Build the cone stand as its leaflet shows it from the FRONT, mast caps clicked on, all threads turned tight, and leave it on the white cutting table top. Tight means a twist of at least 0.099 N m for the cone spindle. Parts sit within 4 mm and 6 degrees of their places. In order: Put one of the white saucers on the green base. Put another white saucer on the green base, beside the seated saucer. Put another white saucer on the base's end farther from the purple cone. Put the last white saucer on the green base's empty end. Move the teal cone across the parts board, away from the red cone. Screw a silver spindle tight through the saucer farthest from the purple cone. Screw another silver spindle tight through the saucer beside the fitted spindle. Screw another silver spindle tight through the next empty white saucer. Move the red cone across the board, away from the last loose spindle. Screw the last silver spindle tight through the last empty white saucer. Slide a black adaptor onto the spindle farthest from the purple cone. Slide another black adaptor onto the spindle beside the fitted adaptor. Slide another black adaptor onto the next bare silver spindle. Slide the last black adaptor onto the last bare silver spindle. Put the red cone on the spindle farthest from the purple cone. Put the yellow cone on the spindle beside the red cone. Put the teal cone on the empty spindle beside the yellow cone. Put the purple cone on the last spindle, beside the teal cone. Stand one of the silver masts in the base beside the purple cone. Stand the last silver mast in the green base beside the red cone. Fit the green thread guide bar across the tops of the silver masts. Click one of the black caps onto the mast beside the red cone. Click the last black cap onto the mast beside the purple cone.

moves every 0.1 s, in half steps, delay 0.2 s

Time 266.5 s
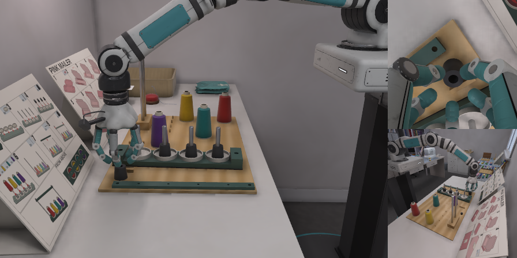C521 R450601464501600501504499600041t500472646i527491647m517523646r483523647l473491647e537492489

R502498502
R500506502
R499514504
R499520504
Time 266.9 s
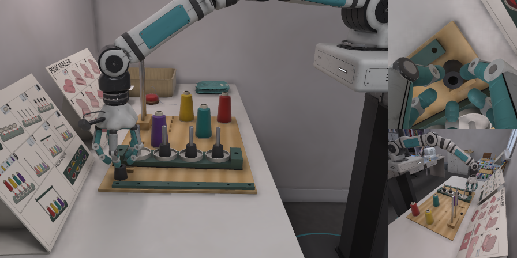C521 R450602464500600500504500600041t500472646i527491647m517523646r483523647l473491647e537492489

R502522502
R504520501
R502516500
R502508502
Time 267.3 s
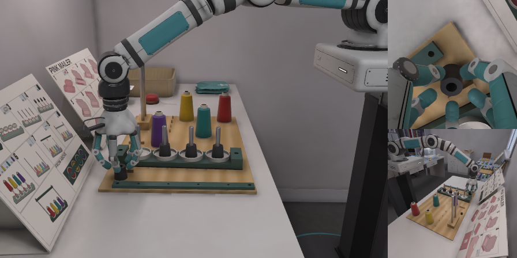C521 R450607465500600500504500600041t500472646i527491647m517523646r483523647l473491647e537496489

R502502502
hold
hold
Rt500501500i498501500m499499500r501498500l502501500
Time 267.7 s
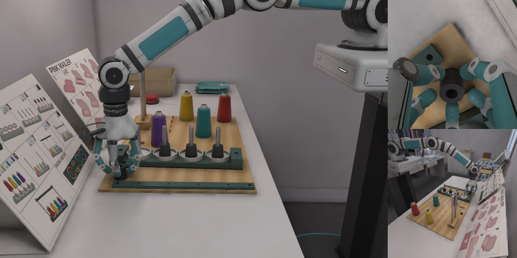C521 R450608464500600500504500600041t500472646i527491647m517523646r483523647l473491647e536498489

Rt500504500i495502500m497496500r503496500l505502500
Ri495502500r503496500
Rt500504501i495502500m497496500r504496500l505502500
Rt500504501i495502500m497496500r504495500l505501500
Rt500505500i495502500m497496500l505501500
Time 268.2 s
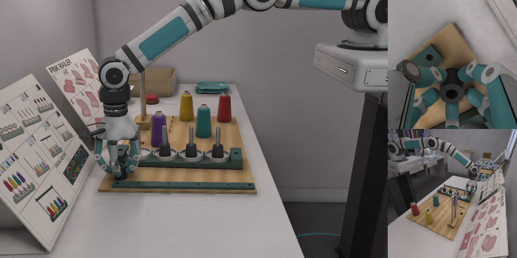C521 R450608464500600500504500600031t500476647i522493647m514519647r487518647l478493647e536498489

Rt500506500i494502500m497496500l506502500
Rt500502499i497501499m499498499r502497499l503501499
Rt500506497i491502495m495494496r506492495l508503495
Rt500510494i486504491m492489492r509487491l514504491
R504492503t500512493i483505490m491487491r511485490l516505490
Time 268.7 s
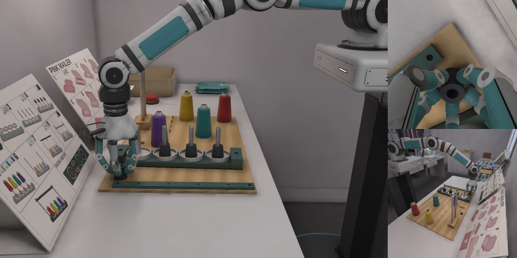C521 R450608464500600500504500600027t500479648i520494648m513517647r488517648l480494648e536498489

R505470509t500511494r510486491
R506442515l515505492
R511422530
R518414541
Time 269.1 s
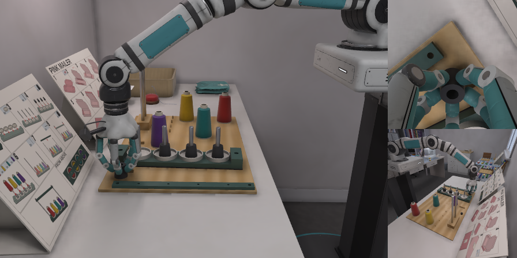C521 R450603466500600500504500600024t500480646i519494647m512516646r488516647l481494646e537492490

R518410550500498500500
R520412550
R520418552
R520430552
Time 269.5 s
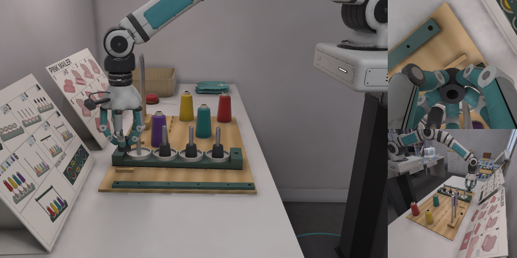C521 R453586474499600500503500600024t500480646i519494647m512516646r488516647l481494646e542473496

R518458550
R519488548500498498500
R516516541
R513528533
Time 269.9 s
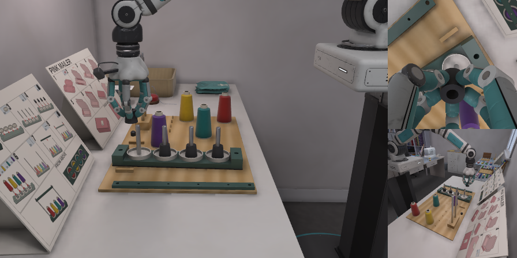C521 R457575485500600500503500600024t500480646i519494647m512516646r488516647l481494646e546464501

R509520518
hold
hold
hold
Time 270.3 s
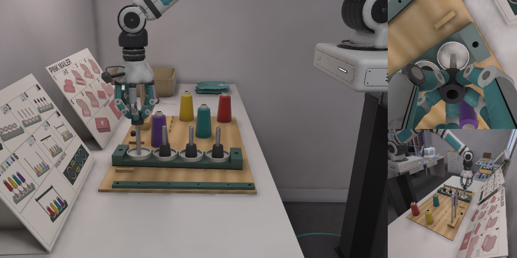C521 R459579490500600500502500600024t500480646i519494647m512516646r488516647l481494646e546464503

R502498502
hold
R501500504
R502502502
R502506502
R502506502
R502506502
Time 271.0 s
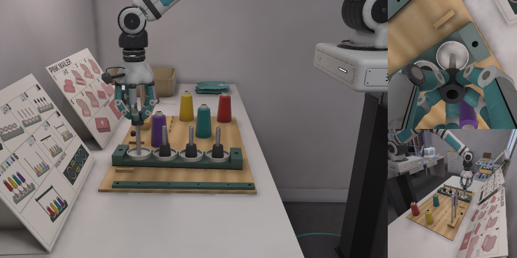C521 R459580490500600500502500600024t500480646i519494647m512516646r488516647l481494646e545465503

R502506502
R502506500
R502504500
R502504502
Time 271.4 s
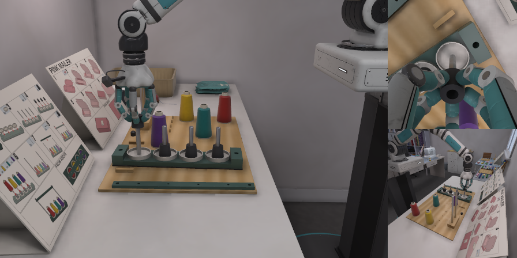C521 R459582490501600500502500600024t500480646i519494647m512516646r488516647l481494646e545466503

hold
hold
hold
R502526500
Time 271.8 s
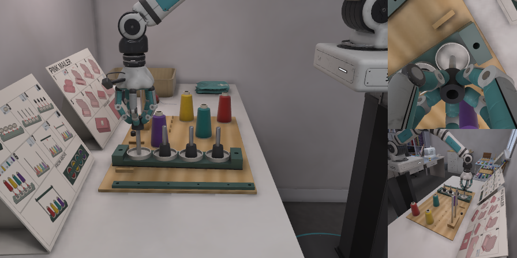C521 R459583490500600500502500600024t500480646i519494647m512516646r488516647l481494646e544466503

R502554500
R502570502
R502568502
R504556503
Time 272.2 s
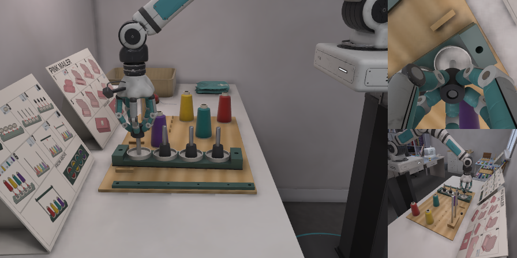C521 R459593490501600500502500600024t500480646i519494647m512516646r488516647l481494646e542472502

R502540502
R502522502
R504512503
R502502500500500502500
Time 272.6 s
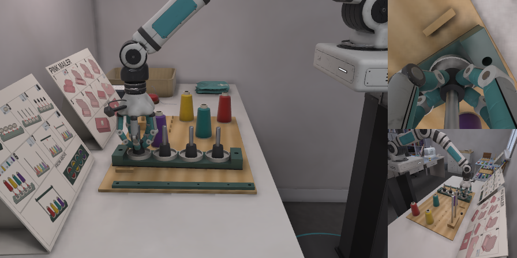C521 R459603490501600500502500600024t500480646i519494647m512516646r488516647l481494646e539478502

R502500500
hold
Ri484504491m492488493r511487491l515506492
Rt500508496i488503494m494491495r508490494l511505494
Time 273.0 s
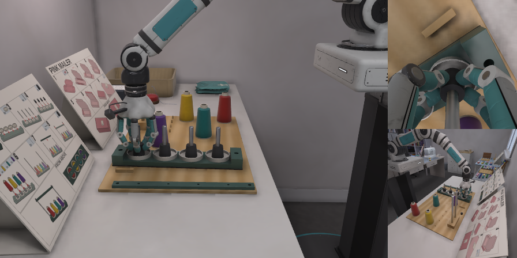C521 R459603490500600500502500600024t500480646i519494647m512516646r488516647l481494646e539478502

Rt500503499i496501498m498497498r503496498l504502498
R502498502500502500500t500499500i501500500m500500499r499500500l500499500
Rm500501500l499500500
Rt500499500r499500500l499500500
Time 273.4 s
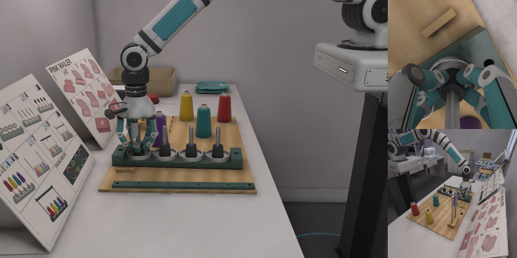C521 R459603490500600500502500600027t500479647i521494647m513517646r488517647l480494647e539478502

R502496502i501500500m500501500r500501500l499500500
R504490503t500497500i503499500m502502500r498502500l497499500
R505464505t500493499i507498499m504506499r495507499l494498499
R509432510500498500500t500491499i509497499m506508500r494508499l491497499
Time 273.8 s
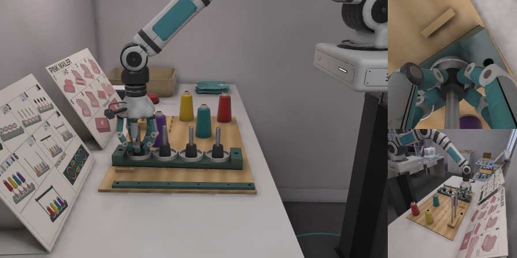C521 R459602490500600500503500600030t500477647i522493647m513519646r487518647l478493647e539477502

R513408518t500490500i510496500m507509501r493509500l490496500
R520402526m505506501
R530420537500500500500r498504500
R541444549
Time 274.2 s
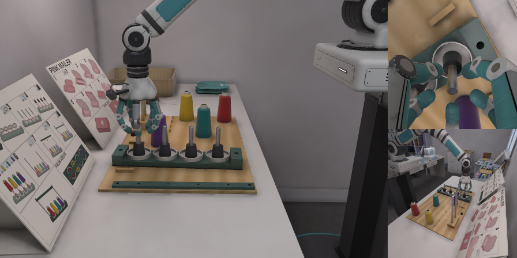C521 R462583494499600500502500600054t500465647i533489647m520528647r479528647l468489646e545465504

R554466568l499500500
R564478581
R570488591
R570494591
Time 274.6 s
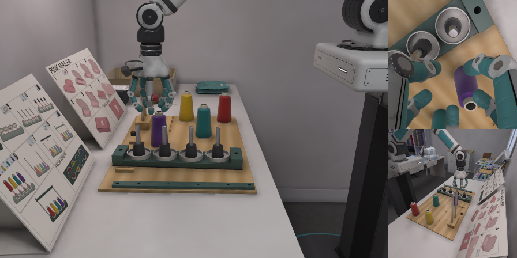C521 R472577507499600500502500600055t500465647i534489647m521529647r479529647l467489647e554452511

R570498591
R570498591
R570498591502498498500
R571498589
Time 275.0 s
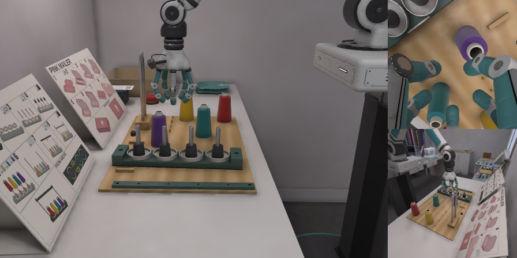C521 R489576529499600500501500600055t500465647i534489647m521529647r479529647l466489647e562444519

R571500589
R572498591500500500500
R570498591
R571498589
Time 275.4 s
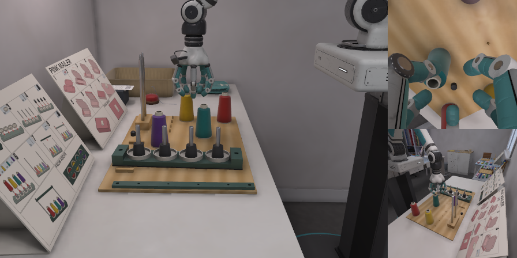C521 R502576546499600500501500600055t500465647i534489647m521529647r479529647l466489647e570439527

R571498589
R571500589
R569504586
R564510579
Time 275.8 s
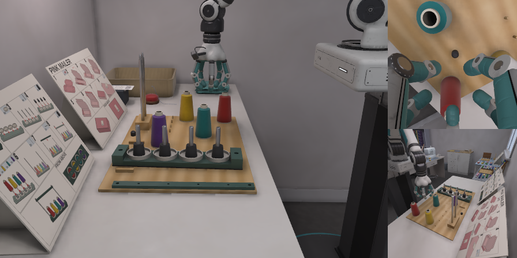C521 R517576565499600500501500600055t500465647i534489647m521529647r479529647l466489647e577436535

R550518563
R535522544
R519516521
R507504507
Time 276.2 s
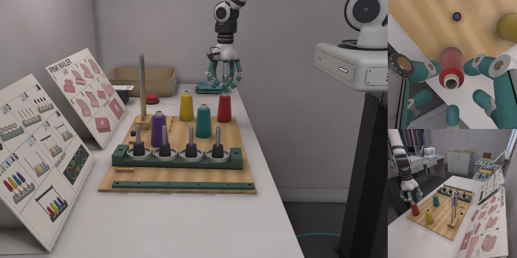C521 R528580579499600500501500600055t500465647i534489647m521529647r479529647l466489647e580437543

hold
R502498498500498500500
hold
hold
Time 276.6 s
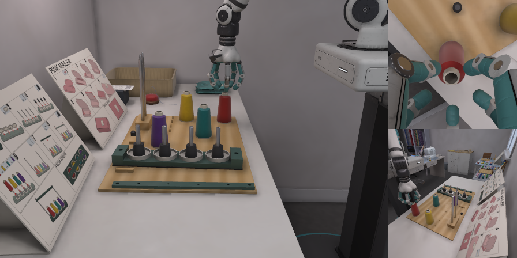C521 R529581580500600500500500600055t500465647i534489647m521529647r479529647l466489647e579437543

hold
hold
R502498498
R503498496
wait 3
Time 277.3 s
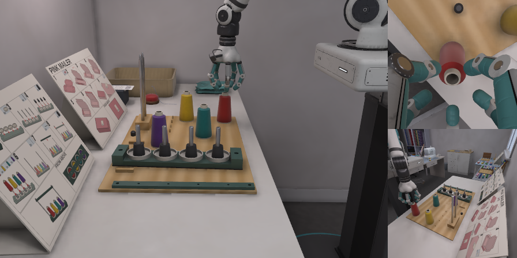C521 R529581579500600500500500600055t500465647i534489647m521529647r479529647l466489647e579437543

R500512500
R500528500
R500540498
R500542500
R502538500
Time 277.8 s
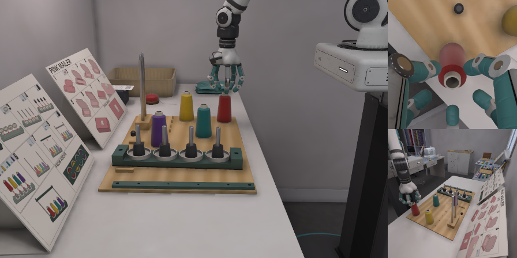C521 R529585579500600500500500600055t500465647i534489647m521529647r479529647l466489647e576440545

R502530500
R502516498
R502506498
hold
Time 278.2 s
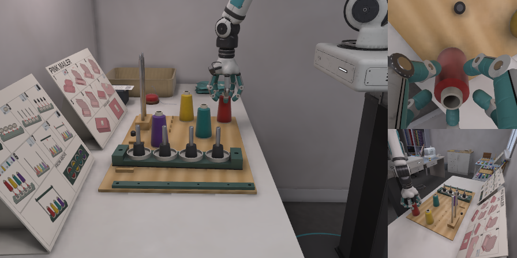C521 R528593579500600500500500600055t500465647i534489647m521529647r479529647l466489647e573444548

hold
Rt500502500i498501500m499498500r501499500l502501500
Rt500505500i495502500m497496500r502496500l505502500
Rt500505500m497496500
Rt500505500i495502500m497496500r503496500l505502500
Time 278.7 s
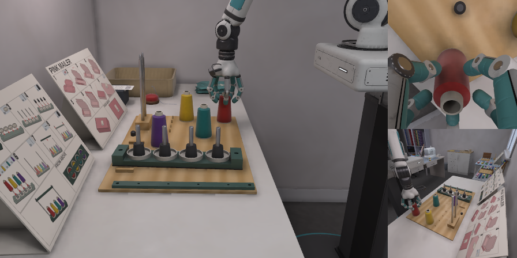C521 R529593579500600500500500600052t500467647i532490647m520527647r480528647l468490647e573444548

Rt500505500i495502500m497496500r503496500l505502500
Rt500505500i495502500m497496500r503496500l505501500
Rt500501500i499500500m496496500r501498500l501500500
Rt500505498i493502497m496494497r504494497l507502497
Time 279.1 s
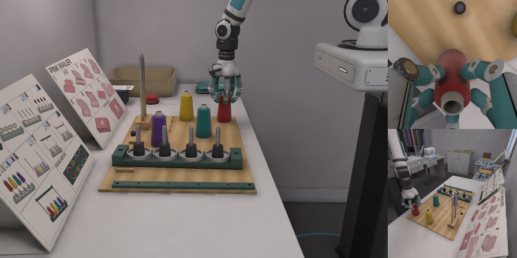C521 R528593579500600500500500600042t500472647i528491647m517523648r483524647l472491647e573444548

Rt500510495i486504493m492489493r508489494l514504493
Rt500514493i481506490m489484490r512484491l520506490
R502494498m489485491l519506491
R500470486l518506491
R497446469i482505492r510485492
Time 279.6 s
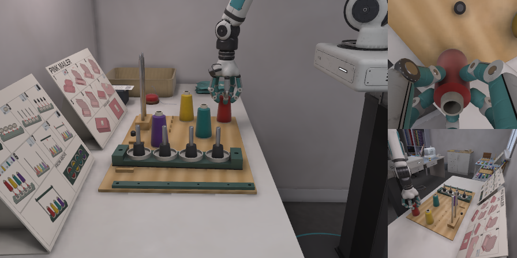C521 R529593579500600500500500600039t500473646i526492646m516522646r484523646l474491646e573444548

R495432444
R492430424
R490432411500502500500
R489438407
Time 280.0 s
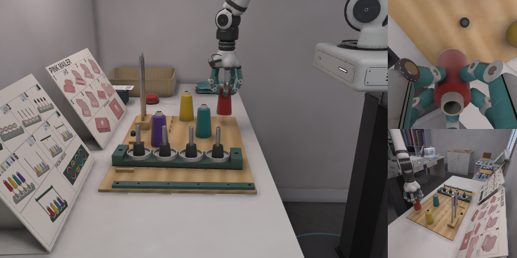C521 R527578566499600500500500600039t500473646i526492646m516522646r484523646l474492646e579435538

R489440407
R489440407
R489448407
R489458407
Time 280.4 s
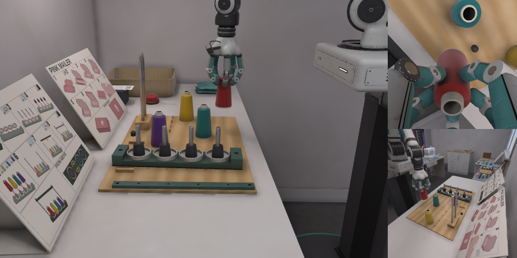C521 R524567548500600501501499600039t500473646i526492646m516522646r484523646l474492646e588428525

R488472401
R487482394i482504491
R485488392
R485488392498502500500
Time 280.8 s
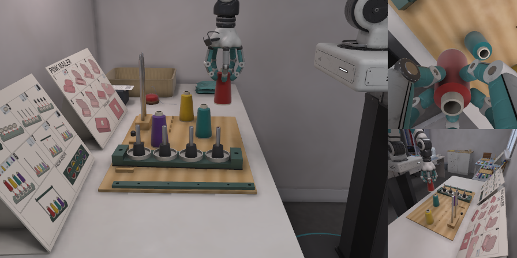C521 R521561527500600501501499600039t500473646i526492646m516522646r484523646l474492646e593426517

R485488392
R485490392
R487498396
R489508405
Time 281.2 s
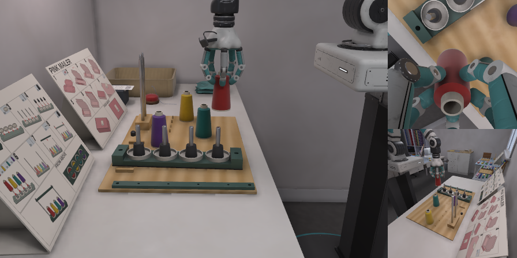C521 R518558503500600501502499600039t500473646i526492646m516522646r484523646l474492646e592426510

R491522430
R493530454
R497520479
hold
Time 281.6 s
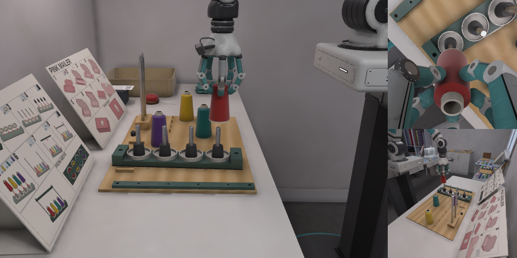C521 R516563487500600501502499600039t500473646i526492646m516522646r484523646l474492646e586429504

hold
Ri482503491m490485491r509485491l517507491
hold
hold
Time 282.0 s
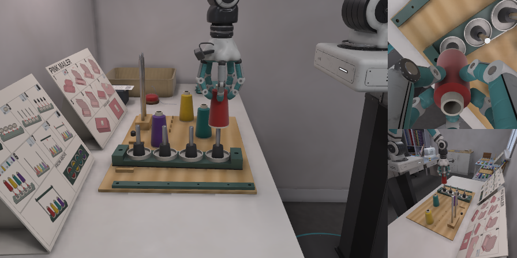C521 R516564486500600500502500600039t500473646i526492646m516522646r484523646l474492646e586429504

hold
R501498504
hold
hold
hold
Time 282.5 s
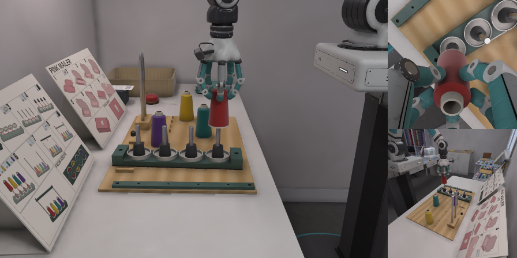C521 R515564486500600500502500600039t500473646i526492646m516521646r484523646l474492646e585429504

R502510502
R502526502
R502548502
R502566502
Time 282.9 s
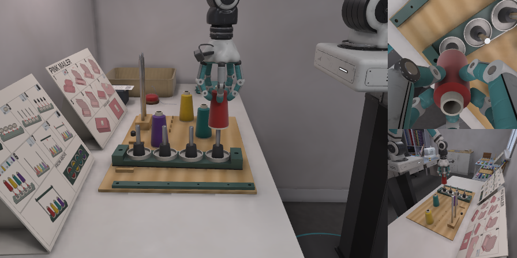C521 R515567486500600500502500600039t500473646i526492646m516521646r484523646l474492646e583430504

R502572502
R502566502
R504550503r508485492
R504534503
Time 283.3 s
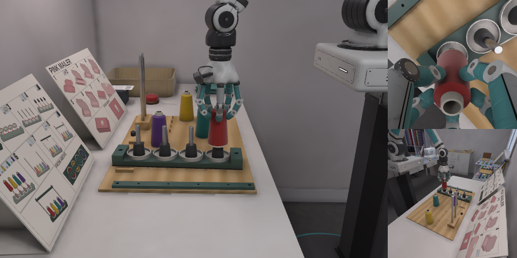C521 R515582486500600500502500600039t500473646i526492646m516521646r484523646l474492646e573436501

R502522502
R502514502
hold
R502500500
